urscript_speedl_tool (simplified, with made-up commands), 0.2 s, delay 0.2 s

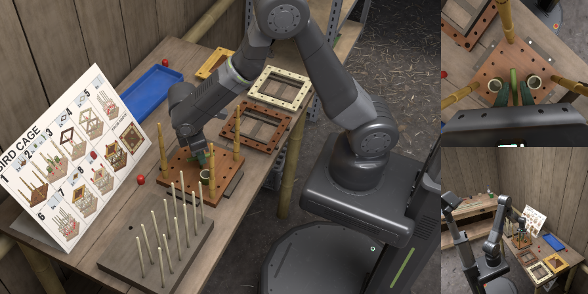R -51 1044 899, 17 99 5, 30 0 -95, 24. Base. Camera 1081, 0 75 67, 100 0 0

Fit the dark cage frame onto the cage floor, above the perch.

speedl(in_tool([0.034, -0.002, -0.166, 0.00, 0.00, 0.00]), a=5)
rq_move(201)
set_base([0.000, 0.000, 0.00])
